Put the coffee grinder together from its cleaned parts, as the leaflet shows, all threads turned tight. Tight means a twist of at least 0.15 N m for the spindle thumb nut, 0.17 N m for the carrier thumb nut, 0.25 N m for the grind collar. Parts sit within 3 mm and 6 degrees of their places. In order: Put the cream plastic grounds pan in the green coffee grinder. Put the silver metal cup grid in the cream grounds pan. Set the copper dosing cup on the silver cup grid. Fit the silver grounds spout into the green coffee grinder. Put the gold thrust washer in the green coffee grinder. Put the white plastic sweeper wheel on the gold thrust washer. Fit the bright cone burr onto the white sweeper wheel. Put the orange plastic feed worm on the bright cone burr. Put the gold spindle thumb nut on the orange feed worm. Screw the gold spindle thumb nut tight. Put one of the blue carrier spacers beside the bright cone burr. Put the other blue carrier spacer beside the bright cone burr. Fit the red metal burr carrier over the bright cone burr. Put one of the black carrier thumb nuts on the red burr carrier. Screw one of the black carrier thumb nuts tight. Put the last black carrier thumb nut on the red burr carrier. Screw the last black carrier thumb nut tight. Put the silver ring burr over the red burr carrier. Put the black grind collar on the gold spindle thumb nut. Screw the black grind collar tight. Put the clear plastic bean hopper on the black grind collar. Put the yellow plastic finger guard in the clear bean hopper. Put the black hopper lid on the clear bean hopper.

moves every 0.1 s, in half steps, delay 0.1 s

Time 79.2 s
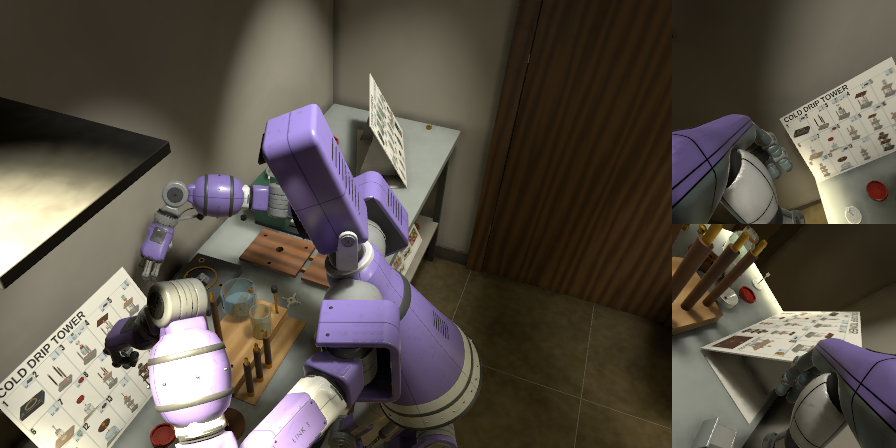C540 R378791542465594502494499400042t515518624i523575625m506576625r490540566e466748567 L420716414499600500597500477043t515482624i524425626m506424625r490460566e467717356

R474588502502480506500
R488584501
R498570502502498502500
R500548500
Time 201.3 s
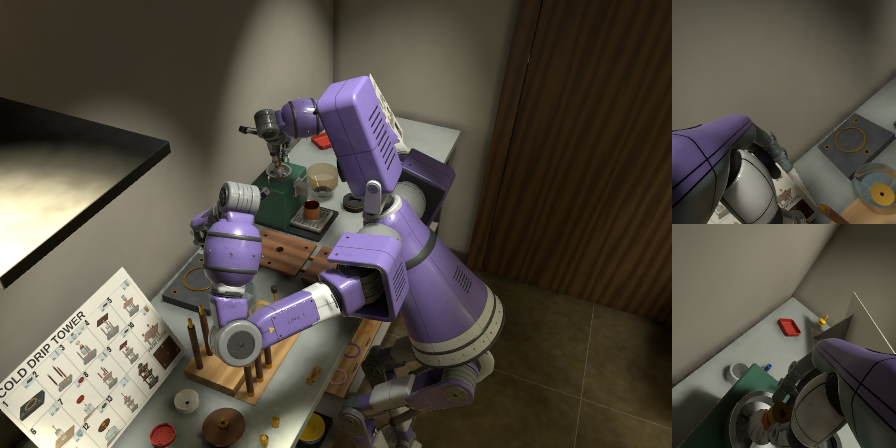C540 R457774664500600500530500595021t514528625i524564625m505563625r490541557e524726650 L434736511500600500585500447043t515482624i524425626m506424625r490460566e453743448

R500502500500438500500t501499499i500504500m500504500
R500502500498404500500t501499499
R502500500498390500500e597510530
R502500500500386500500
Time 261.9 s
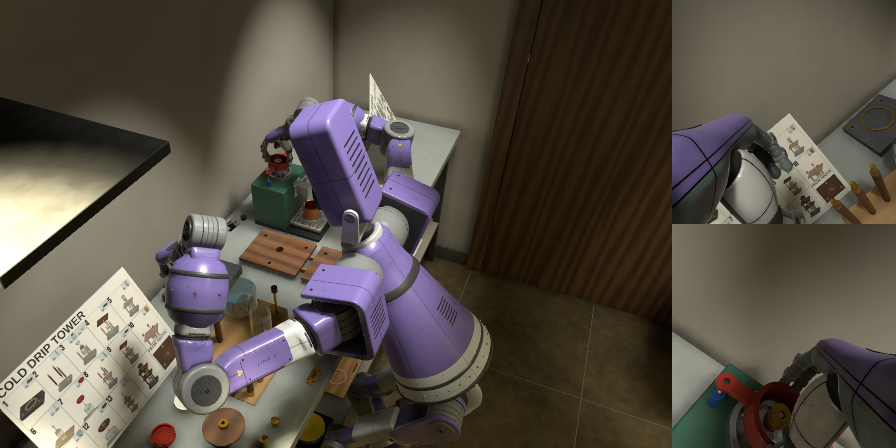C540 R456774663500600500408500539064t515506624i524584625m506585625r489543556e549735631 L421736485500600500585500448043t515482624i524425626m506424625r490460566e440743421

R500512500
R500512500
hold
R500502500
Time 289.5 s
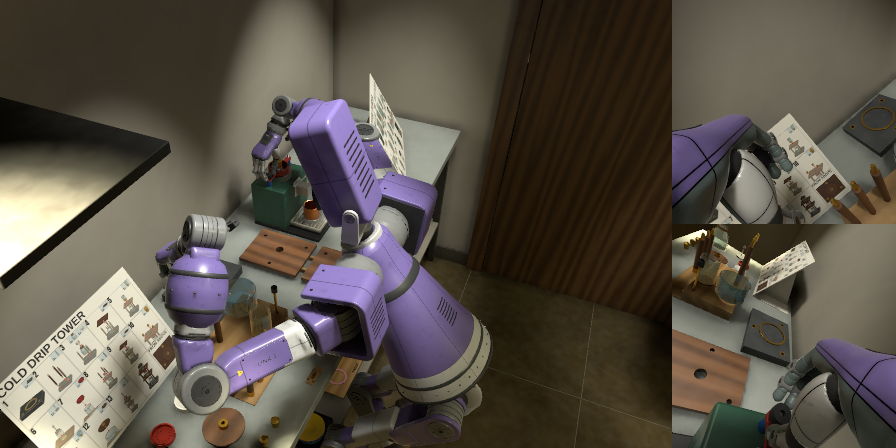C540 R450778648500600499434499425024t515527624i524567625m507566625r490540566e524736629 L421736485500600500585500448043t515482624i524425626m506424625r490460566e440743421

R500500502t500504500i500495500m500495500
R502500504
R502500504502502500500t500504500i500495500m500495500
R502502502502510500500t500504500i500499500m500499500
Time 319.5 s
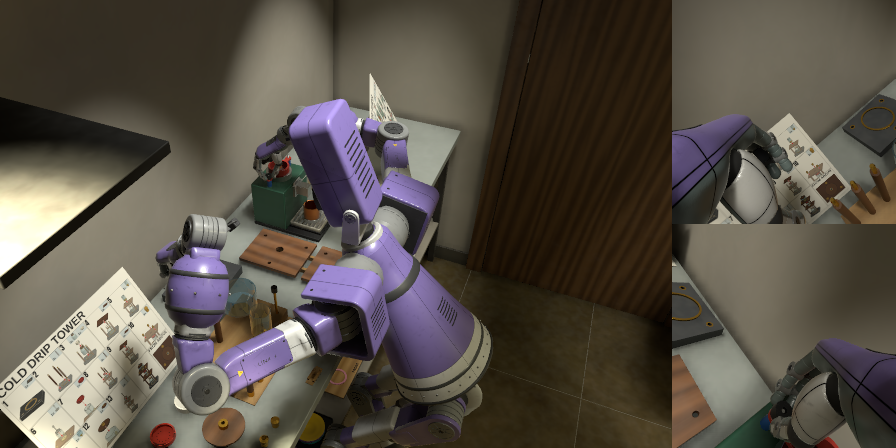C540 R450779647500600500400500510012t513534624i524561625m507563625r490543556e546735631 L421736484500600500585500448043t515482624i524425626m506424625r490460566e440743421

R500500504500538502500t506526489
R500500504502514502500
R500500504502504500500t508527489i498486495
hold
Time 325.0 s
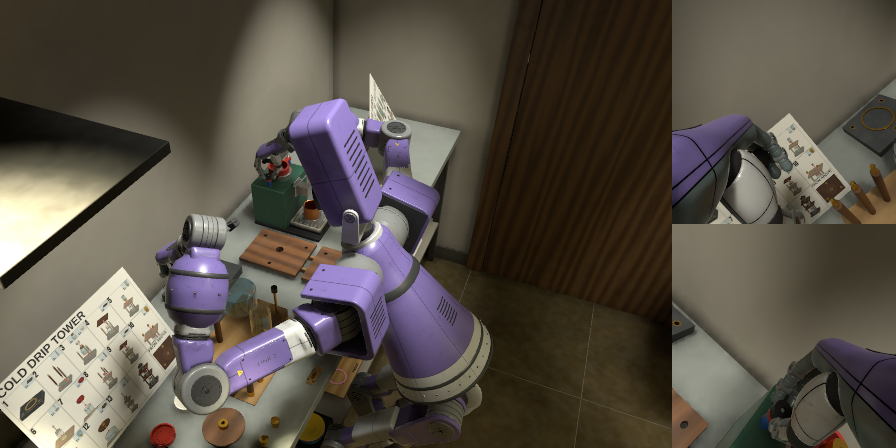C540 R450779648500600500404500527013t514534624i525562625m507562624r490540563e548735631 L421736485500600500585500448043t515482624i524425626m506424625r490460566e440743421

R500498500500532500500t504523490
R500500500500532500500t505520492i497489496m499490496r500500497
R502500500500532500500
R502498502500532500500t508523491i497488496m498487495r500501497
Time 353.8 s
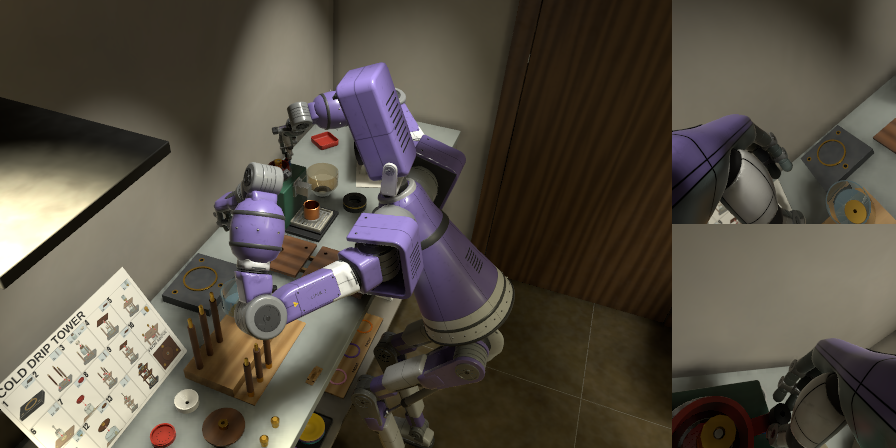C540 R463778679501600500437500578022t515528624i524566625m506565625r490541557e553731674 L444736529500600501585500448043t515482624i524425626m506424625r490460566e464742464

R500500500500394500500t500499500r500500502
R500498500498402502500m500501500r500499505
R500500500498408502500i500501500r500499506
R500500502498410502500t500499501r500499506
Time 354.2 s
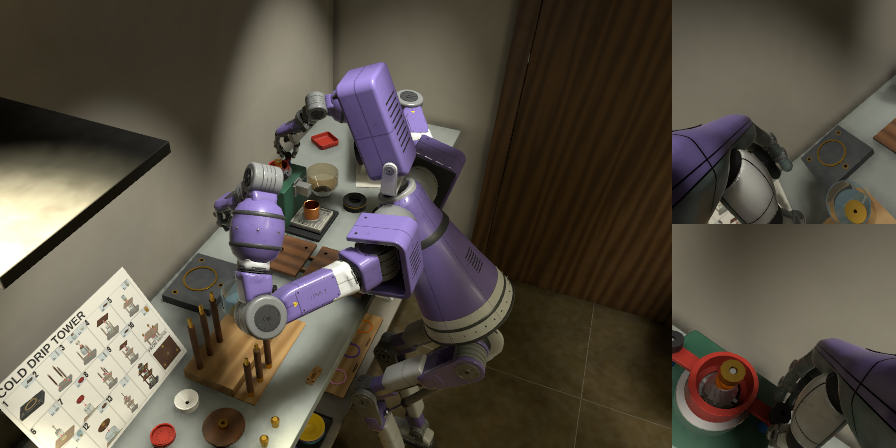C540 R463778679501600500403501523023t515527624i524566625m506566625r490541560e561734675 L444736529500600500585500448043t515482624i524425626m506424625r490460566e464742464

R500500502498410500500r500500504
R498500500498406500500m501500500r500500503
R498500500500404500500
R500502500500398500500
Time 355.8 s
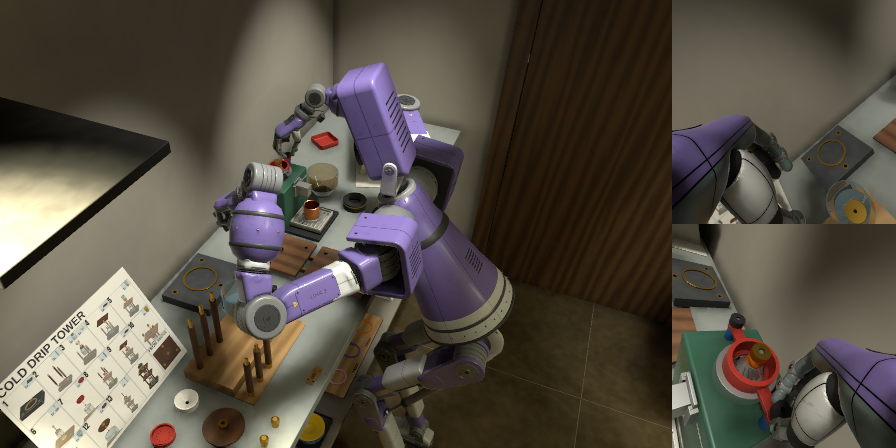C540 R464778679501600500400501493012t514534624i524562625m506561624r490540561e561736676 L444736529500600500585500448043t515482624i524425626m506424625r490460566e464742464

R500500498500596502500t504525490i498487496m500488495
R498500498500598502500t503524490m500488495r500501497
R498500498500604500500t503523491i498487496e449484492
R498500498500608500500t503521492i498489496m499489495r500501498
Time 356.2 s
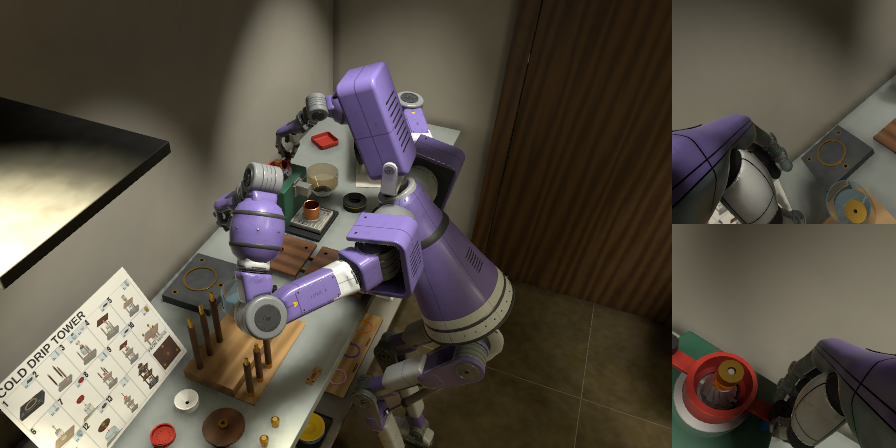C540 R464778679500600500426500567013t514534623i524562625m506562625r490541558e557733675 L444736529500600500585500448043t515482624i524425626m506424625r490460566e464742464

R496500500500614500500t503520493m500490496r500501499
R496500500500610500500t503519493i498490496m500491496e403484472
R498500500500614498500t503519493i498492497r500501499
R498500500502606498500t503514495i499494498m500494497e408488459
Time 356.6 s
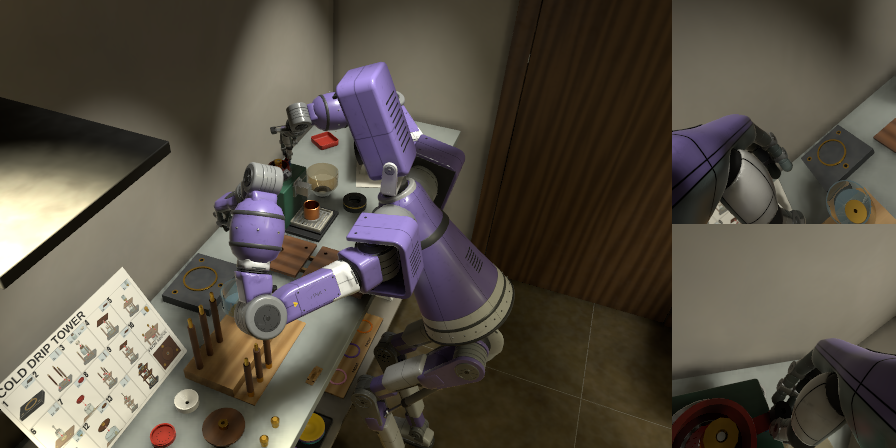C540 R463778679499600499490500599013t514533624i524561625m506561625r490542557e538730670 L444736529500600500585500448043t515482624i524425626m506424625r490460566e464742464

R498500502502566498500t501505499i500498500m500498500
R500498504500524498500t500499500i500501500m500501500r500499501
Rt501499500m500501500
R500500502500492498500t501499500i500503500m500502500
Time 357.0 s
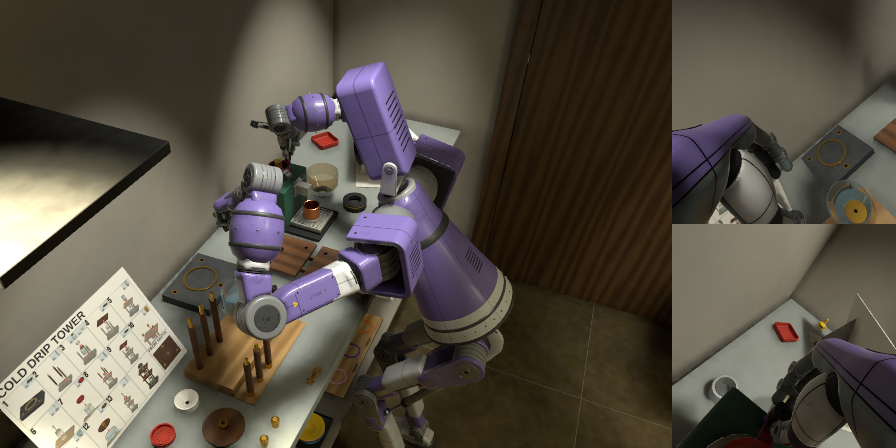C540 R463778679499600500530500595017t512530624i524562625m506562625r490542556e530729666 L444736529500600500585500448043t515482624i524425626m506424625r490460566e464742464

R500502500500452498500t501500500i500503500m500503500
R500502500498412500500t501499500i500503500m500503500e575498532
R502500500498394500500i500501500
R502500500500388500500t500499499
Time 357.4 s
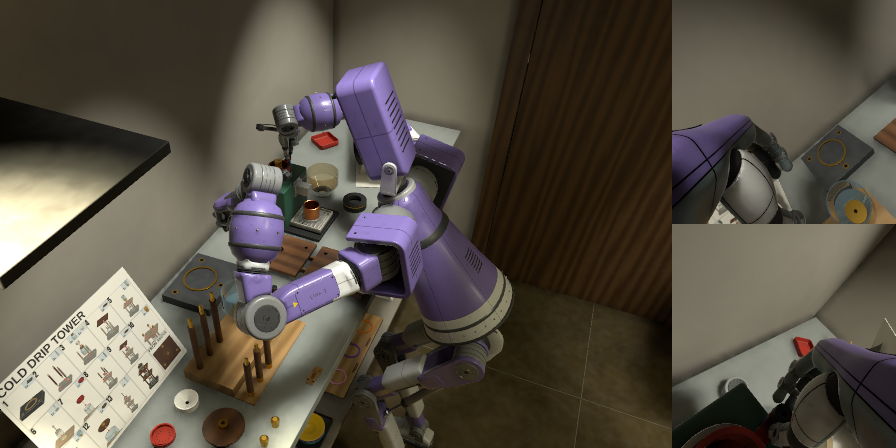C540 R463778679500600500486500599022t514528624i524565625m506565625r490541557e543730672 L444736529500600500585500448043t515482624i524425626m506424625r490460566e464742464

R502500500500388500500i500499500e592514522
R502500500498388500500t500499500r500500501
R500500500498394500500i500500501r500500502
R500500502498400502500t501499500i500501500m500501500r500499505
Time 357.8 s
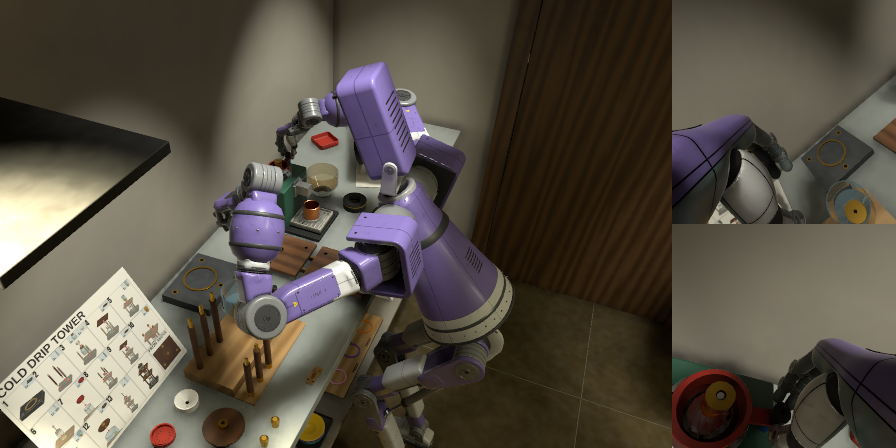C540 R463778679501600501412501548023t513527624i524565625m506566625r490541558e559733675 L444736529500600501585500448043t515482624i524425626m506424625r490460566e464742464

R500500500498404502500t501500500r500499506
R500500500498406502500i500501500r500499506e496506502
R498500500498406500500
R498496500498404500500r500500502
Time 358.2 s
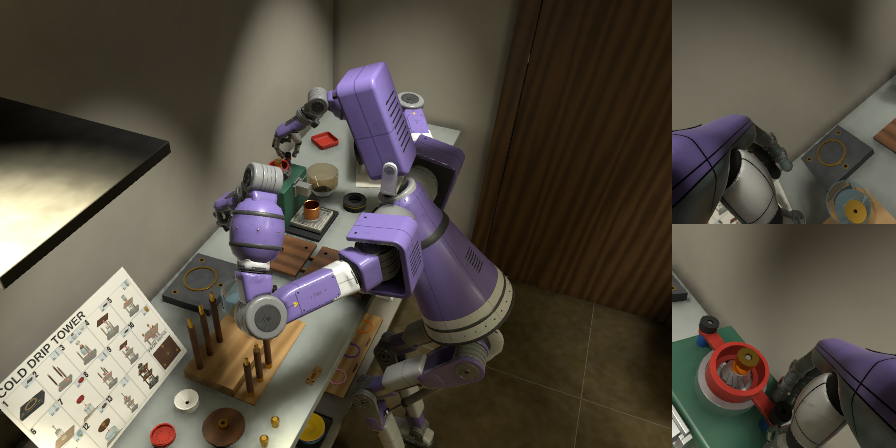C540 R464778679501600501401501488024t514527624i524566625m506567625r490540564e559735675 L444736529500600500585500448043t515482624i524425626m506424625r490460566e464742464

R500500500498404500500r500500501
R500502500500400500500r500500501
R498500500500400500500
R498500498498434500500
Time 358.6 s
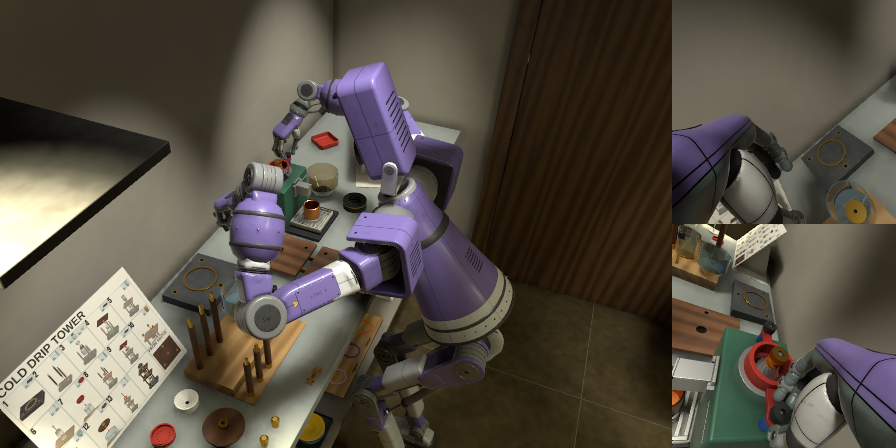C540 R463778679500600501435500424024t514527624i524566625m506567625r490540566e540737671 L444736529500600500585500448043t515482624i524425626m506424625r490460566e464742464

hold
hold
R502500500502500500500
R500500500
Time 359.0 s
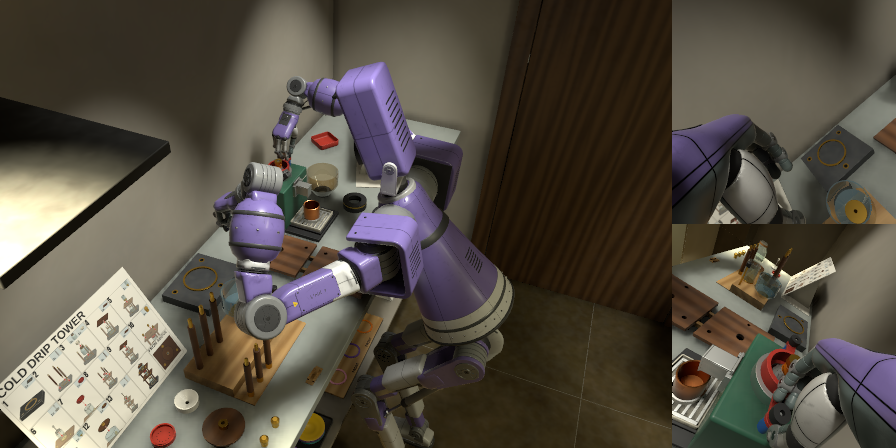C540 R463778679500600500451500413024t514527624i524566625m506567625r490540566e537737670 L444736529500600500585500448043t515482624i524425626m506424625r490460566e464742464

hold
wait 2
R500500502t501504500i500495500m500495500
R500500504
Ri500495500
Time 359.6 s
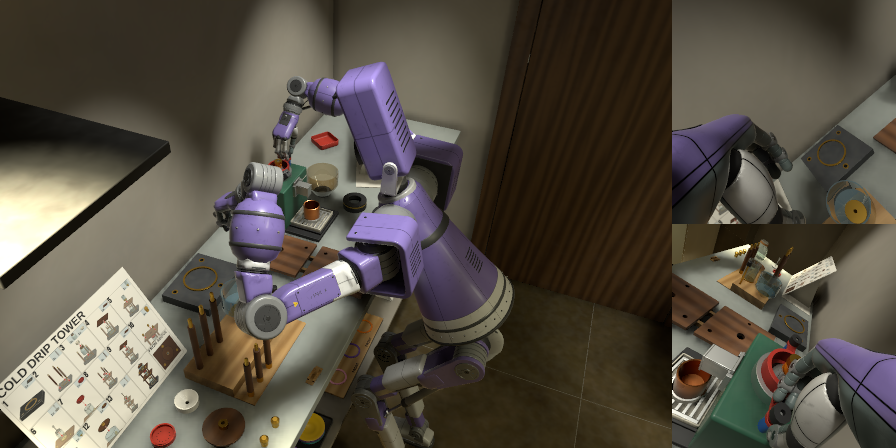C540 R463778679500600500451500413020t515529624i524564625m506564625r490540566e537737670 L444736529500600500585500448043t515482624i524425626m506424625r490460566e464742464

R502500500500508500500t500503500i500499500m500499500
R502502502500548500500t500504499i499496499m500498499
R502502502500588500500t502516495i498491497m500492497r500501498
R504500500500602500500t503527489i497484494m499486494r500500497
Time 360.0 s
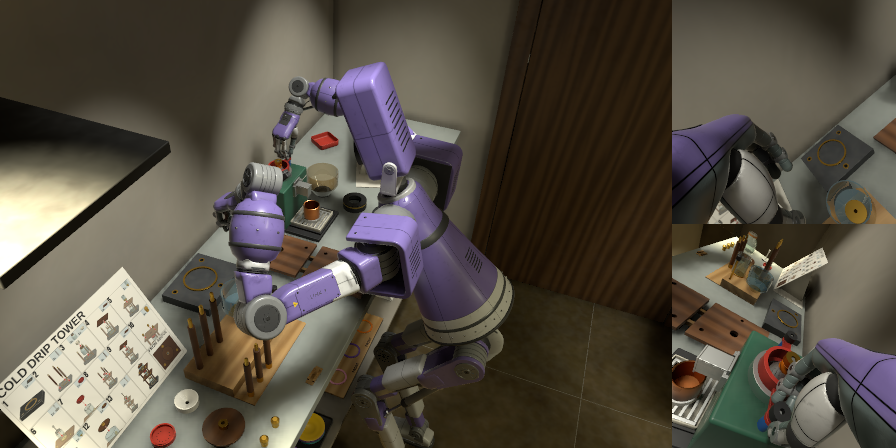C540 R463778679500600501431501428016t515532624i524563626m506562625r490540566e548738674 L444736529500600500585500448043t515482624i524425626m506424625r490460566e464742464

R502500500500602502500t504529487i497482493m499484493e584486515
R500500498500600502500i497482493r500500497
R502498498498594502500t504528488r500500497
R500498500498592502500t504526489i497484494m500486494
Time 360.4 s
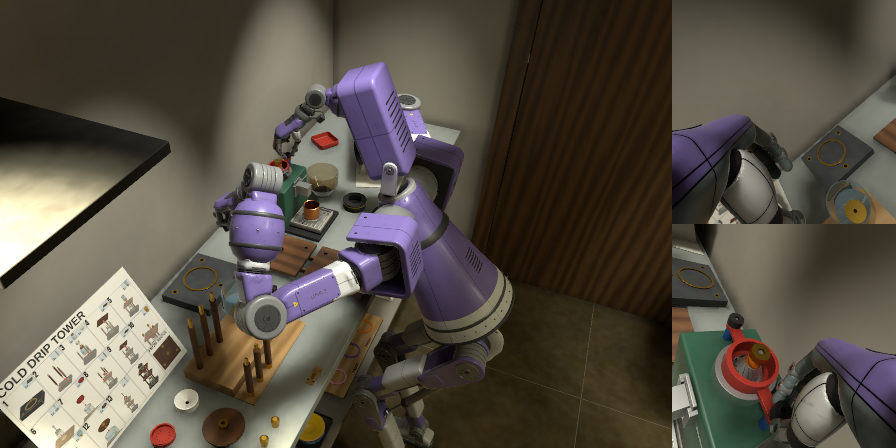C540 R464778679501600501400501494012t514534623i524561625m506561625r490540562e561735676 L444736529500600500585500448043t515482624i524425626m506424625r490460566e464742464

R500498498500596500500t504524490i498485494m500487494r500500497
R500500498502598500500t504522491i498486495m500489495
R500500498500606500500t503519493i498488496m499490495r500501497e449486492
R498498498500608500500t503517494i498489497m499491496 Le498504502
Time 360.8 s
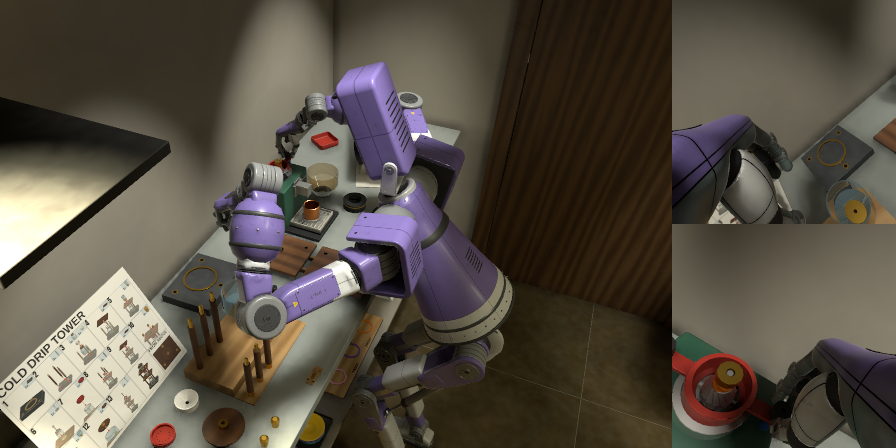C540 R464778679500600499429500570013t515533623i524561625m506561625r490541559e556733675 L444736529500600500585500448043t515482624i524425626m506424625r490460566e464742464

R498500498502608500500t503515495i498490497m499492496r500501498e412482479
R498500500502612500500
R498498500500612498500t503515495i498491497m500493497r500501499
R498500500500602498500t502511497i499494498m500495498e408486461
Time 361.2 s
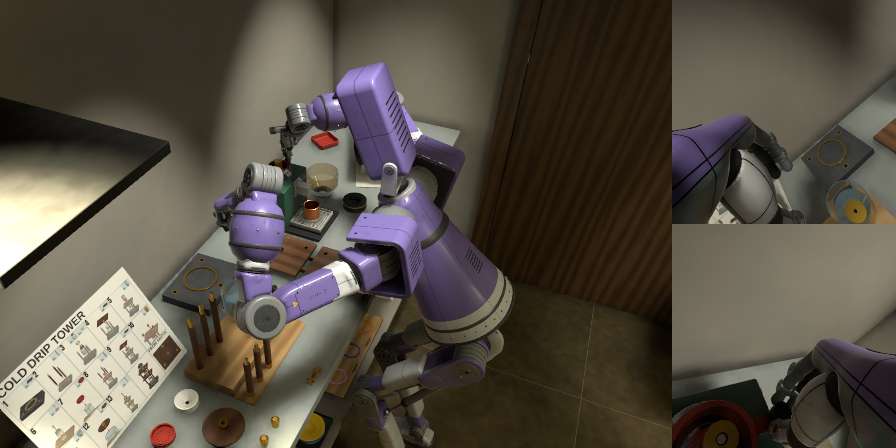C540 R463778679499600500503500600013t514532624i524561625m506560625r490542557e537731670 L444736529500600500585500448043t515482624i524425626m506424625r490460566e464743465

R500500500500562498500t501504499i500499499m500499499
R500498502t501500500i500501500m500501500r500499501e481484488 Le502496498
R500500502500502498500t501499500i500502500m500501500e496486494 Le496504504
R500498502500488498500t501499500i500503500m500502500e508486501
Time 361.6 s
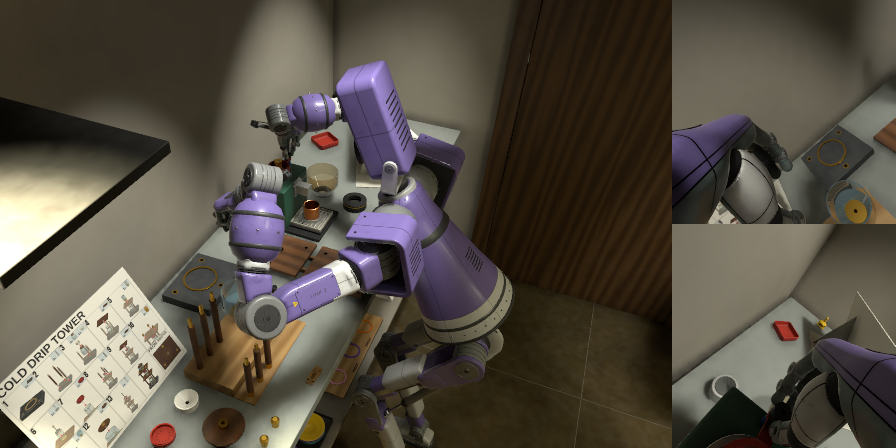C540 R463778679500600500530500596017t513530624i524562625m506562625r490541557e530728666 L444736529500600500585500448043t515482624i524425626m506424625r490460566e464743465

R500500502500448500500t501499500i500503500m500503500
R500502500500410500500t501498499i500504500m500503500
R502500500500394500500t501498499
R502500500500388500500
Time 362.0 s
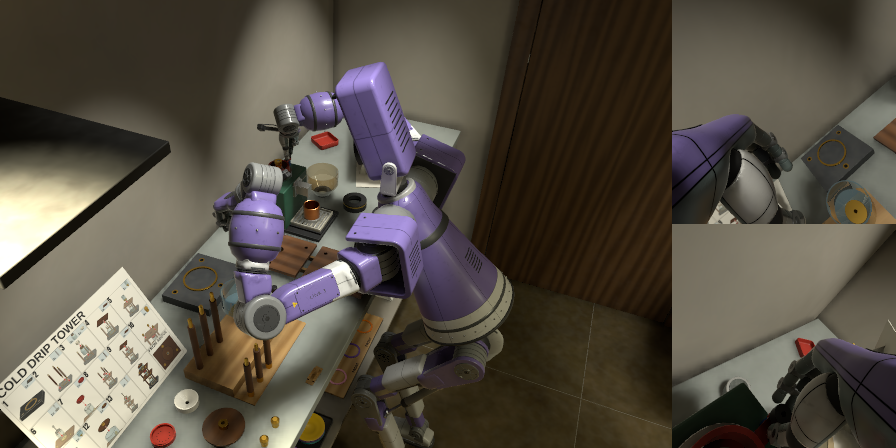C540 R463778679500600500484500599022t515528624i524565625m506564625r490541557e544729672 L444736529500600500585500448043t515482624i524425626m506424625r490460566e464743465

R500500500500386500500i500501500m500501500r500500502
R500500500498388500500t500500501r500499504
R502500500498398500500m500501500r500499506e559512507
R500500500498406502500r500499506
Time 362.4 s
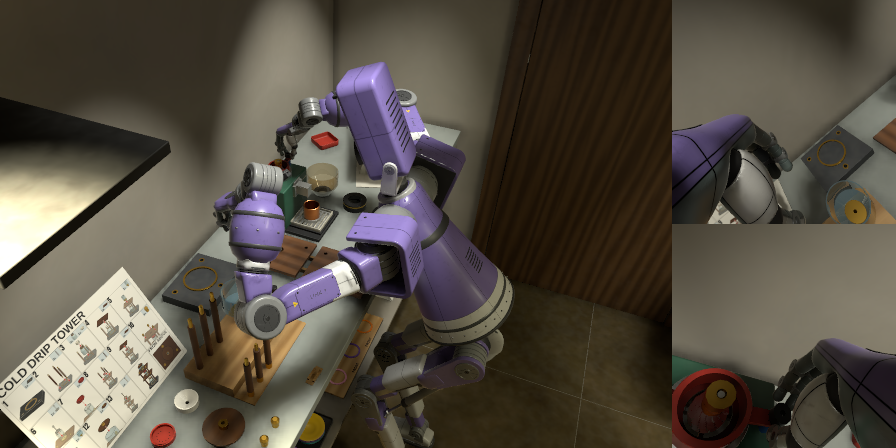C540 R463778679501600500412501548024t515527624i524567625m506566625r490540561e560733675 L444736529500600500585500448043t515482624i524425626m506424625r490460566e464742464

R500500500498406502500
R500502502500408502500r500500503
R498500502500408502500
R498498500498406500500
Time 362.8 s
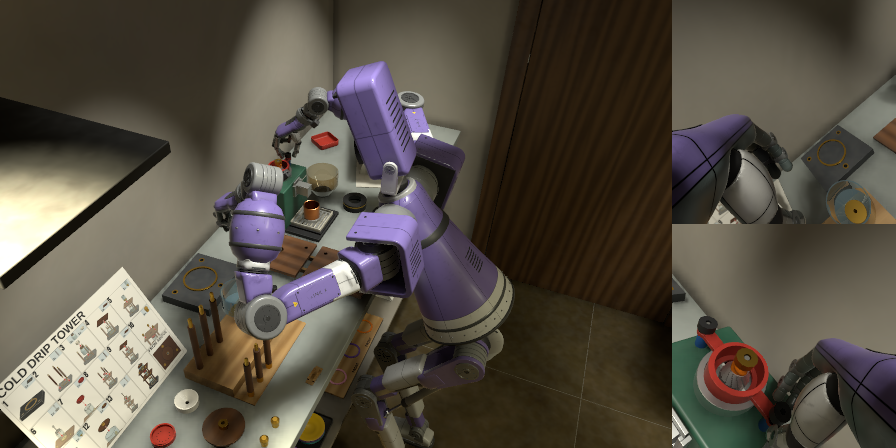C540 R463778679500600501401500489024t515527624i524567625m506566625r490540565e559735675 L444736529500600500585500448043t515482624i524425626m506424625r490460566e464742464

R500500500498404500500
R500500500500398500500
R500500498500398500500t500502500i500498500m501499500
R500500498500434500500t500505500i500495500m501496500
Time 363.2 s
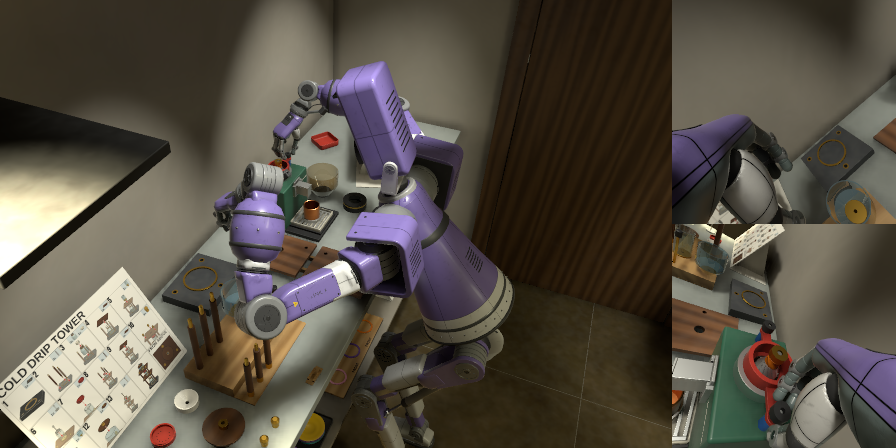C540 R463778679499600500441500419024t515527624i524566625m506566625r490540566e541737672 L444736529500600500585500448043t515482624i524425626m506424625r490460566e464742464

R500502500500474498500
R502500504t500502500i500495500m500496500
R502500502502506498500t501504499i499498500m499499500
R500502502502542500500t502516495i498492497m499493497r500501498e554494520
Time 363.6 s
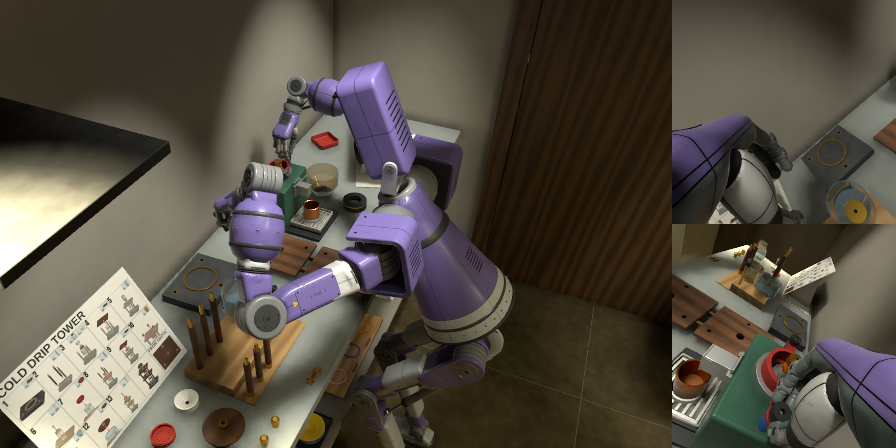C540 R463778679500600500450500413018t515530624i524563626m507563625r490540566e537737670 L444736529500600500585500448043t515482624i524425626m506424625r490460566e464742464

R502502502500584500500t503528489i498486495m499487494r500500497
R504500500498602500500t503530487i498484494m499487494
R502498498500602502500t504530487i497482493m500486493r500500497
R500498498500598502500t505528487r500500497e567486508
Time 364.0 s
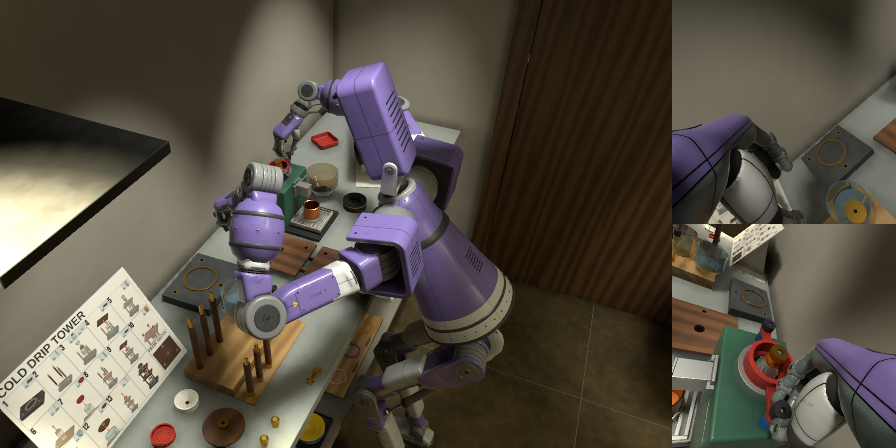C540 R464779679501600500410501456012t514534623i525562625m505561624r490540563e556736675 L444736529500600500585500448043t515482624i524425626m506424625r490460566e464743465

R500498498500592502500t505527489i496484494m500486494
R500500498500590502500t506525490i497485495m499487495r500500497
R500500498500590502500t505523491i497487495m499489495
R500500498500592500500t505520493i498489496m499491496r500501497e482488498
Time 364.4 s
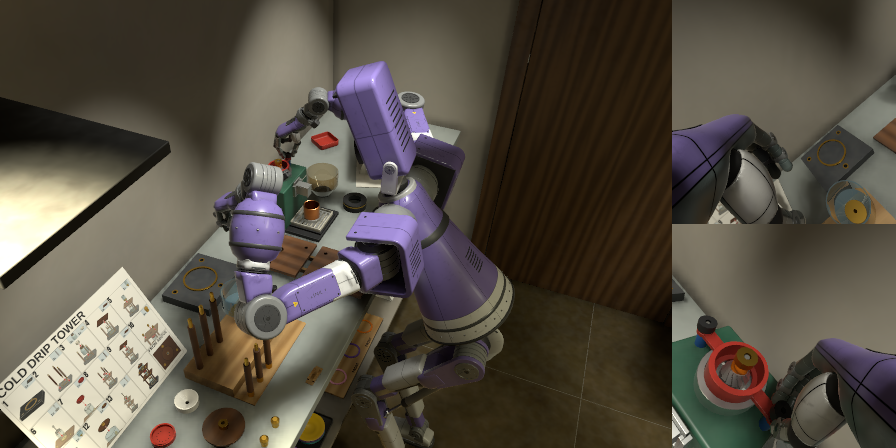C540 R464779679500600500405500532013t514534624i524562625m506561625r490540559e562734675 L444736529500600500585500448043t515482624i524425626m506424625r490460566e464742464

R498500498500598500500t504517494i498490496m499492496
R498500498500604500500t504515495i498490497m500492497r500501498e437482489
R498500498500610500500m500493497r500501498
R498500500502612500500t504517494m500492497e404480474
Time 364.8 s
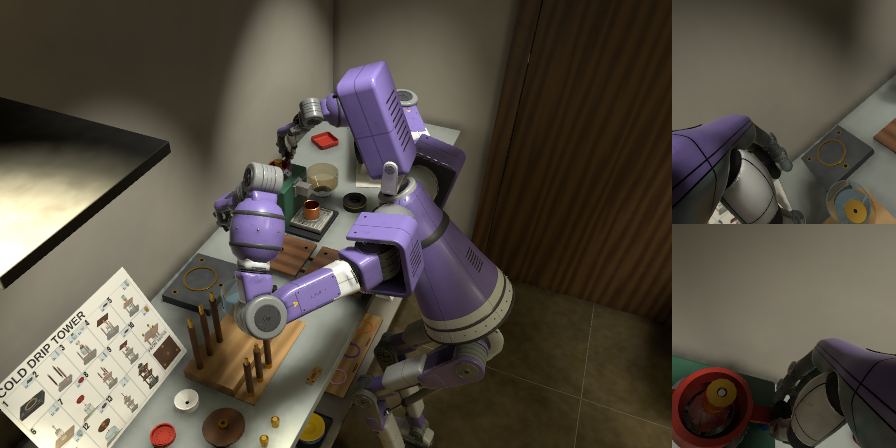C540 R464779679500600499446500584013t514533624i524562625m506561624r490541557e550731673 L444736529500600500585500448043t515482624i524425626m506424625r490460566e464743465

R496500500502612498500t504518494i498489496r499501499
R498500500500610498500t504517494i498490496m500493497e402488460
R498500500500578498500t502508498i499496499m500497499r500501500
R500498502502536498500t501500500i500501500m500501500r501500500
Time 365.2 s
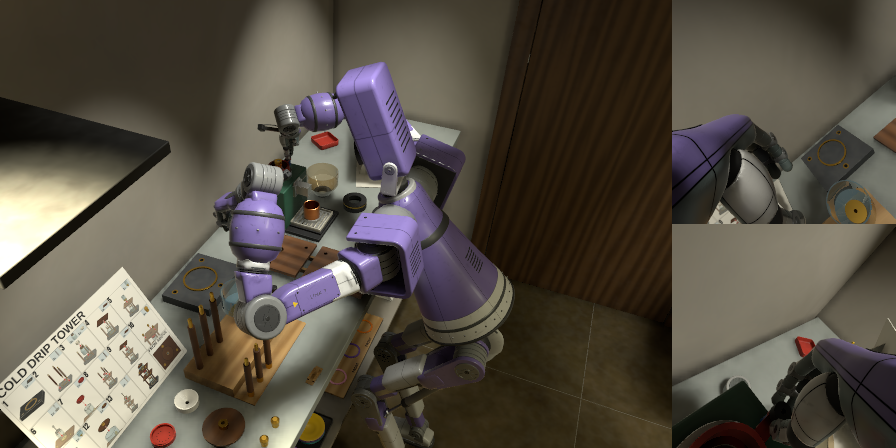C540 R463779679499600500522501598013t514532624i524561625m506561624r489543556e531728667 L444736529500600500585500448043t515482624i524425626m506424625r490460566e464743465

Rt501499500i500502500m500501500
R500500502500498498500t501499500i500502500m500502500
R500500502500466498500t501499500i500503500m500503500
R500502502500422500500t501499499i500504500m500503500e565496529
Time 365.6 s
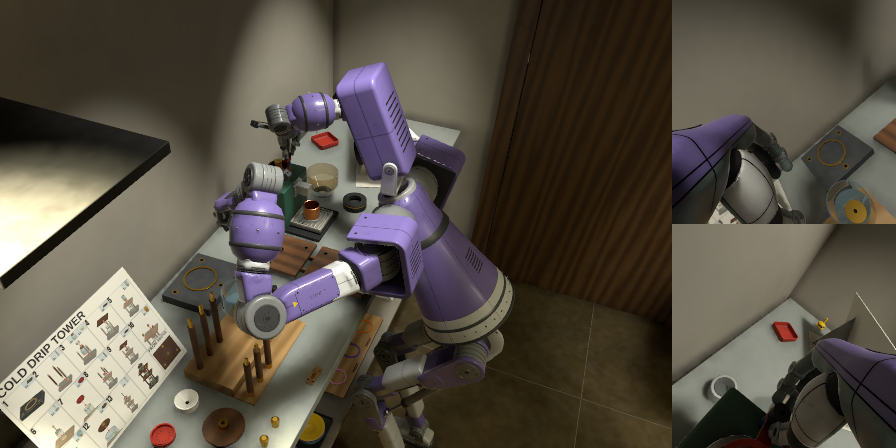C540 R463778679500600500526500597018t513529624i524563625m506562625r490543556e533728667 L444736529500600500585500448043t515482624i524425626m506424625r490460566e464743465

R502500500498396500500t501499499i500503500
R502500500498390500500
R500500500500390500500e592514524
R500502498500390500500r500499501
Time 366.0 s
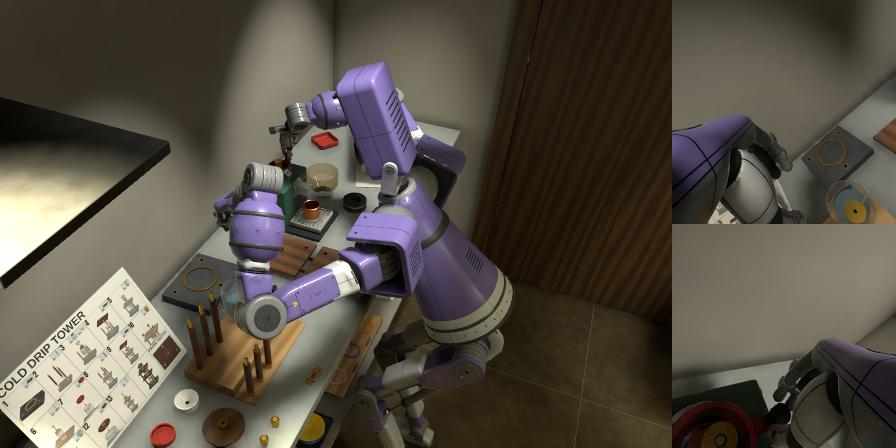C540 R463779679500600500444500583023t515528623i524566625m506565625r490543556e551730674 L444736529500600500585500448043t515482624i524425626m506424625r490460566e464743465

R500500498498392500500
R502500502498400500500t500499501m500501500r500499504
R500498502498406502500r500499505
R498498500498410502500r499499506
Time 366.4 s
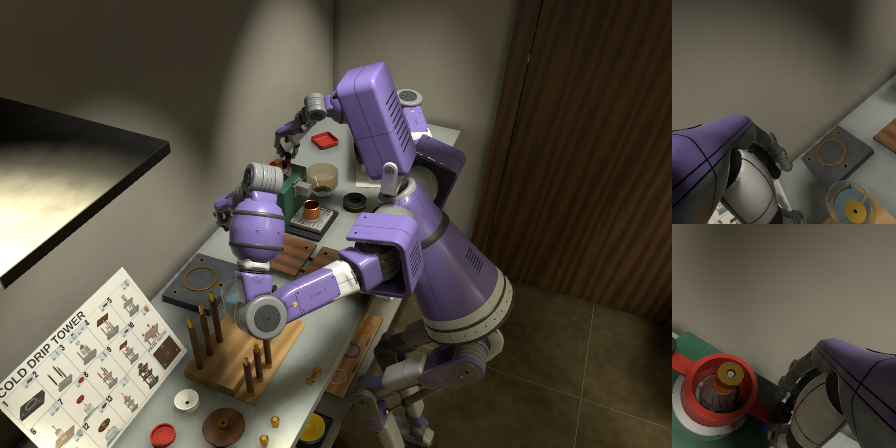C540 R463779679501600500402501521024t514527624i524566625m506565625r491541559e561733675 L444736529500600500585500448043t515482624i524425626m506424625r490460566e464743465

R498500500498410502500m501501500r500499506e484506501
R498500500498408502500
R500498502500404500500m500501501r500500503
R500500500500400500500
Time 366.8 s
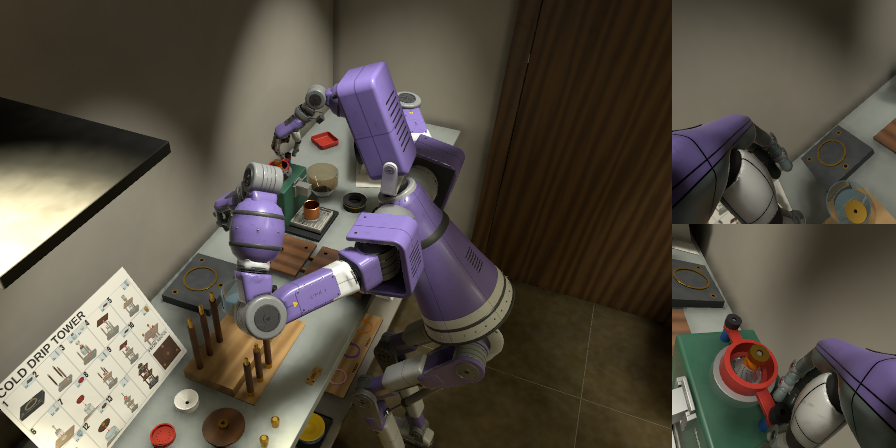C540 R463778679500600500407500463024t514527624i524566625m507566625r490540565e554735675 L444736529500600500585500448043t515482624i524425626m506424625r490460566e464742464

R500502500500394500500
R500502498500414500500
R500500496500458500500
R500498498500490498500
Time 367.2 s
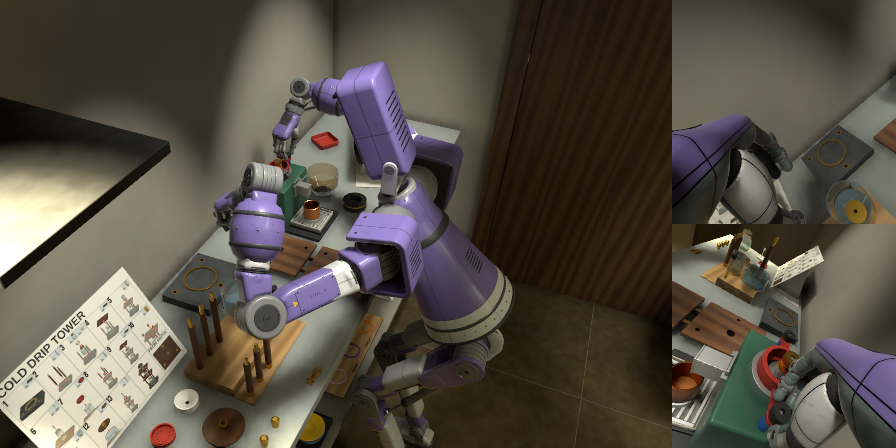C540 R463779679499600500450499414025t514527624i524566625m506567626r490540566e537737670 L444736529500600500585500448043t515482624i524425626m506424625r490460566e464742465

hold
hold
hold
hold
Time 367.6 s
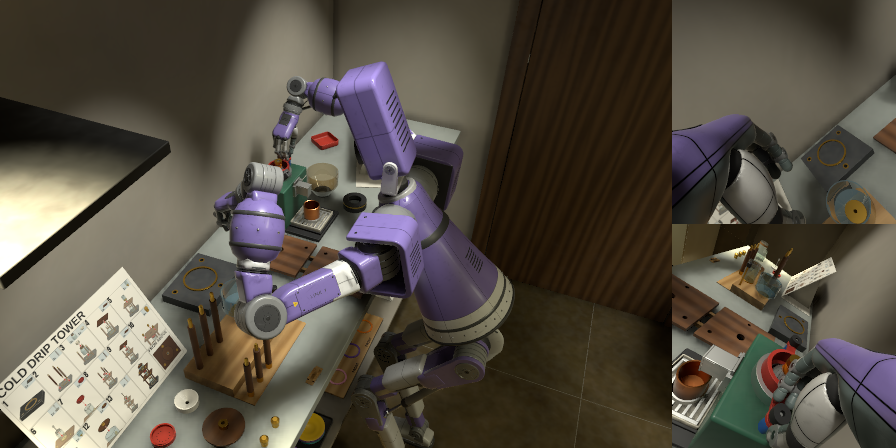C540 R463778679500600500451500413025t514527624i524566625m506567626r490540566e537737670 L444736529500600500585500448043t515482624i524425626m506424625r490460566e464742465

R502500504t501503500i500498500m500497500
R502502506t501505500i500496500m500494500
Ri500496500
R500500500500508500500t500504500i500498500m500498499
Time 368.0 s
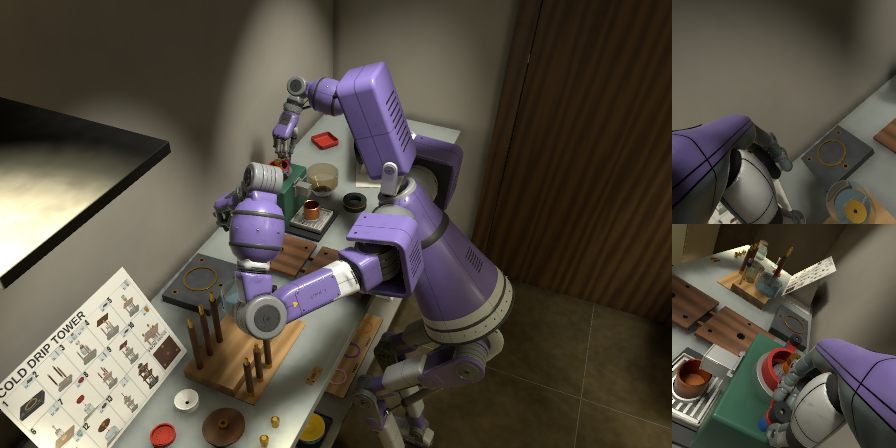C540 R463778679500600500451500413019t515530624i524564625m506564626r490540566e536737670 L444736529500600500585500448043t515482624i524425626m506424625r490460566e464742464

R500500502502548500500t500507498i499497499m500496498
R502500502502588500500t502520493i499491497m500491495r500500497
R504500500500602502500t504530486i498485494m500486493
R502500498498602502500i498484494m499485493r500500497e588490515
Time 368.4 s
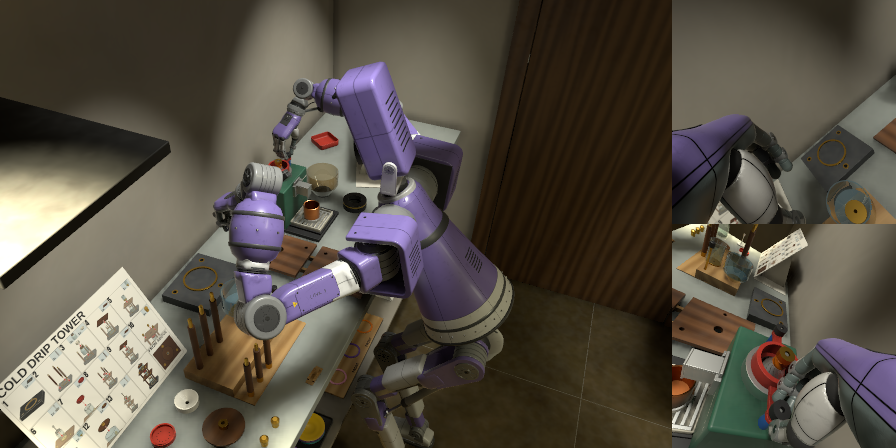C540 R464779680501600501413501450013t515534623i524563625m506562625r490540564e553737675 L444736529500600500585500448043t515482624i524425626m506424625r490460566e464743464

R500498498498596502500t504528487i497483494m499484493r500500497
R500498498500592502500
R500498498500592502500r500500497
R500500498500594500500t505526489i497485495m500487494r500501497e496486498 Le500500498
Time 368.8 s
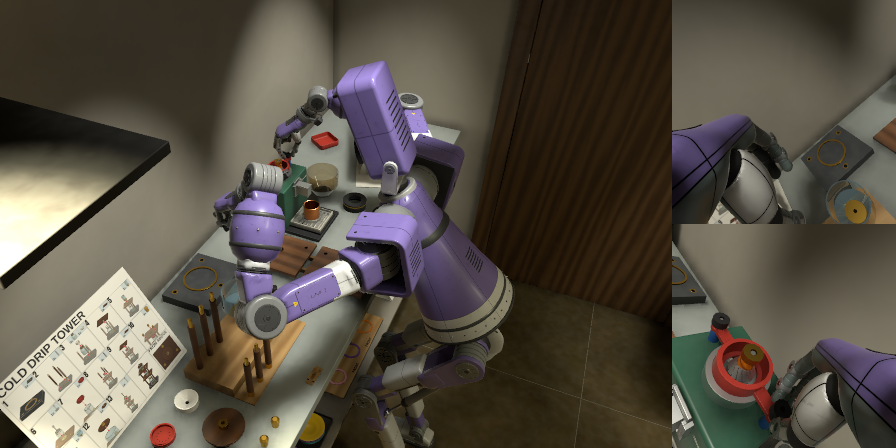C540 R464779679501600500401501510012t514534623i525562625m506560624r490540561e562735676 L444736529500600500585500448043t515482624i524425626m506424625r490460566e464742464

R498500498500598500500t505524491i497487496m500488495
R498498498500602500500t505522491i497488496m500489495r500501497
R498500498500610500500t504520493i497490497m499490496e429482488
R496500498500614500500t504518494i498491497m499492497r500501498 Le497504506
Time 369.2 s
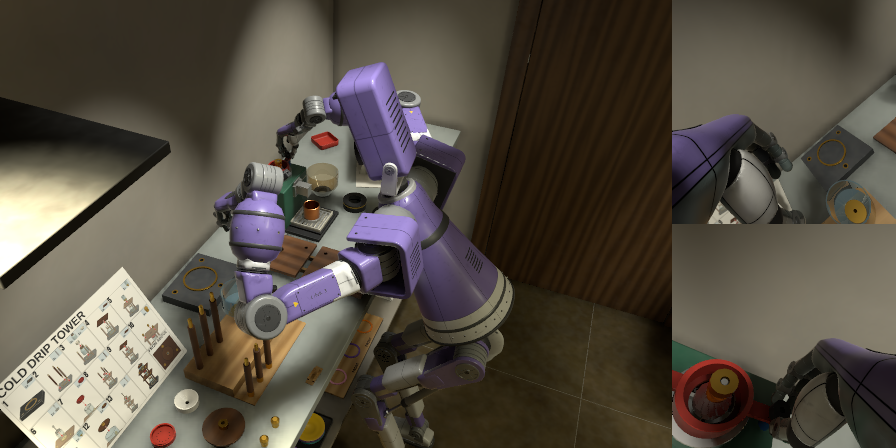C540 R464779679500600499442501582013t515533624i524562625m506560625r490542557e553732674 L444736529500600500585500448043t515482624i524425626m506424625r490460566e464742464

R496500500502612500500t503516495i498492497
R496500500502612498500t504516495m500493497r500501499e397492464
R498500500500604498500t503512496i499495498m500495498e404488460
R498500502500566498500t501505499i500499500m500499500
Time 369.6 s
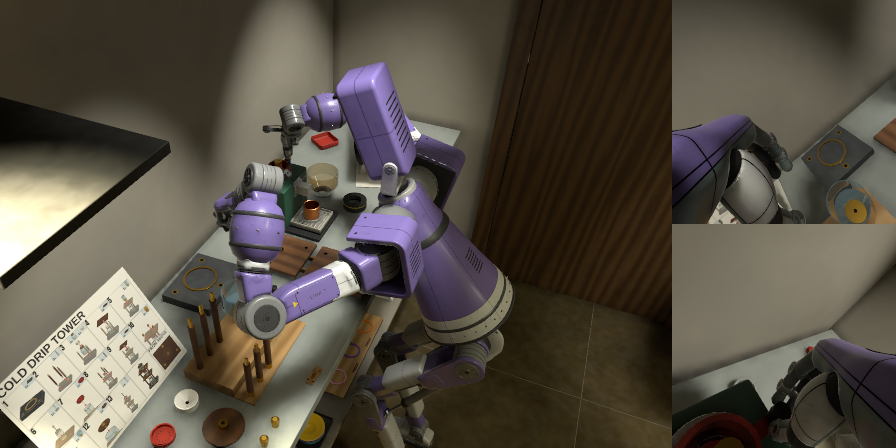C540 R463779679499600500520501598013t514532624i524561625m506560625r490543556e533729668 L444736529500600500585500448043t515482624i524425626m506424625r490460566e464743465

Rt501500500i500501500m500501500r500499501
R500500504t501499500i500502500m500501500
R500500502500492498500t502499499i500503500m500502499
R500500502500452498500t502499500i500503501m500503500e538494517
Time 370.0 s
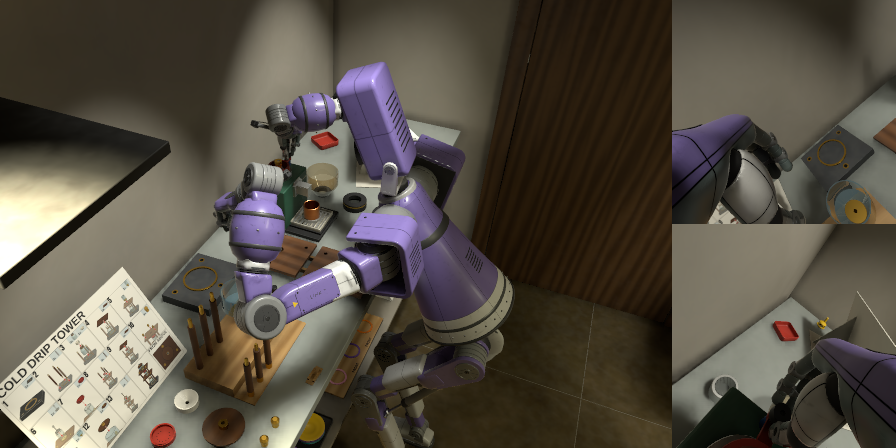C540 R463779679499600500529500596018t513529624i524562625m506561625r490542557e531729667 L444736529500600500585500448043t515482624i524425626m506424625r490460566e464743465

R500502500500412498500t501498499i500503500m500504500
R502502500500394500500t501498500
R502500500498388500500e597512530
R502500500498388500500
